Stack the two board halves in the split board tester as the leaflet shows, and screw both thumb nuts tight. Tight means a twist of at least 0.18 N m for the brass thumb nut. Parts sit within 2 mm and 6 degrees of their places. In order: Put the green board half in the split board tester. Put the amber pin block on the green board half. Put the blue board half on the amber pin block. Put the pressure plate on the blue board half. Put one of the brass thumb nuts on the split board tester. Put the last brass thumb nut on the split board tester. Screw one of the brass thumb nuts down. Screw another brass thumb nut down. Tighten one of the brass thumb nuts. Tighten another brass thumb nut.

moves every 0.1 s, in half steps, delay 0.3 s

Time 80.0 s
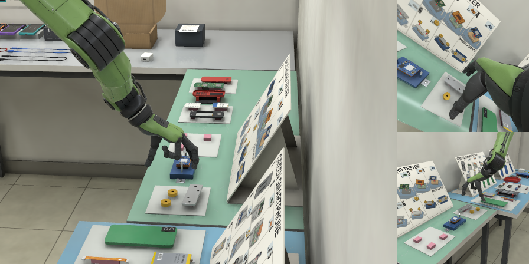C525 R479690618506600504599495489096t515488623i524606624m506606625r490540566e449595566

R498500499
hold
hold
R508512497500502500500t500508502i500492501m500495500
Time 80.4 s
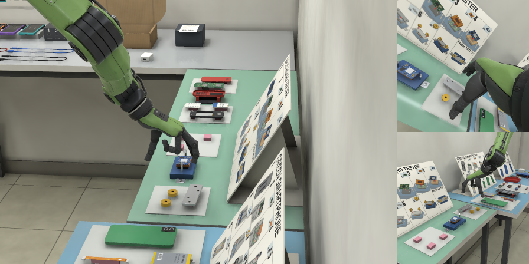C525 R479688618505600504599495489096t515488623i524606624m506606625r490540566e448593567

R517526493500504500500t500512502i500488501m500491500
R527538491500506500500t500514501i500485501m500488500
R535548488500508500500i500487500m500488500
R536552487502510501500i500487500m500488500
